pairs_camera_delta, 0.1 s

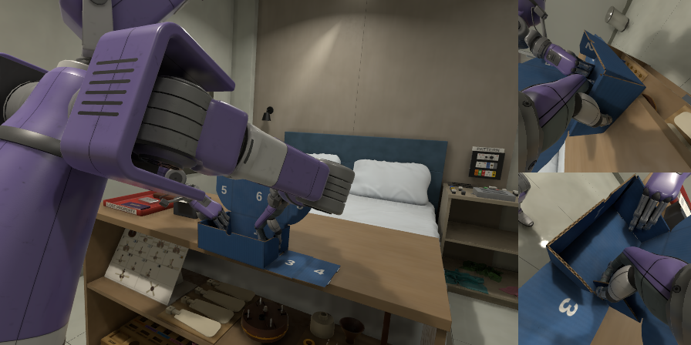R 51 229 912, 37 92 14, -83 26 50, 0, tips 19 39 124, 21 53 121, 5 48 115, -9 108 120. L -150 198 1005, 19 80 57, -87 -13 48, 29, tips 15 -38 125, 21 -95 127, 3 -69 128, -14 -66 123. Base. Camera 1192, 6 -99 -15

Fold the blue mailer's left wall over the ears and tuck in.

R: position x=+4 y=+15 z=-2 rotation rx=-2.7 ry=-0.2 rz=-1.5 thumb thumb_x=-8 thumb_y=+26 thumb_z=-12 index index_x=+0 index_y=-11 index_z=-5 middle middle_x=+0 middle_y=-3 middle_z=+0 ring ring_x=+4 ring_y=+0 ring_z=+0 | L: position x=+1 y=+1 z=+1 rotation rx=-0.2 ry=-0.3 rz=-0.3 grip=-15 thumb thumb_x=+3 thumb_y=-25 thumb_z=-9 index index_x=+0 index_y=+0 index_z=+0 middle middle_x=+1 middle_y=+12 middle_z=-4 ring ring_x=+2 ring_y=+13 ring_z=-4 | base forward=+0 left=+0 turn_left=+0.0
